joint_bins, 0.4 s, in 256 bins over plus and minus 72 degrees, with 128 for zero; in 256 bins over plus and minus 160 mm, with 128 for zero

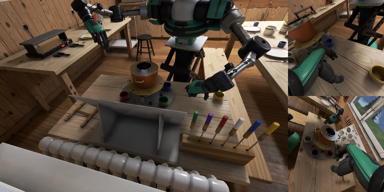R joints 98 52 -66 73 113 -90 -56, 576 -263 997, -1 0 -100, 17 99 -1, 22, tips 15 28 124, 23 65 126, 6 65 125, -10 41 66, -22 39 59. L joints 61 49 -48 76 103 -103 -73, 465 275 783, -32 7 -94, 19 98 1, 68, tips 15 -5 125, 24 -88 126, 6 -89 125, -10 -41 66, -21 -40 59. Torso joints 178. Base. Camera 1034 368 1261, -58 -47 -67, -58 81 -7

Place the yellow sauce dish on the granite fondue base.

128 128 128 128 128 128 128 58 128 128 128 128 128 128 128 128 128 128 128 128 128 128 128 132 149 104 148 133 118 97 182 128 128 128 128 128 128 128 128 128 128 128 128 128 128 128 127 128 128 128
